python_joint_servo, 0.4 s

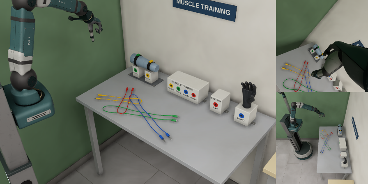R joints -24 13 107 22 -6, 560 240 477, 5 -5 -100, 87 49 2, 41, tips 15 4 124, 17 75 108, 6 43 75. Torso joints 799. Base. Camera -166 -1320 1228, 44 70 -56, 82 -56 -6
arm.servo_j([-0.426, 0.221, 1.865, 0.387, -0.108])
arm.gripper.move(0.041)
arm.move_thumb(0.015, 0.004, 0.124)
arm.move_index(0.017, 0.075, 0.108)
arm.move_middle(0.006, 0.043, 0.075)
torso.move(0.799)
base.move(0.000, 0.000, 0.000)

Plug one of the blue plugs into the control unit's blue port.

arm.servo_j([-0.249, 0.229, 2.087, 0.149, -0.201])
arm.gripper.move(0.021)
arm.move_thumb(0.016, 0.020, 0.107)
arm.move_index(0.017, 0.065, 0.108)
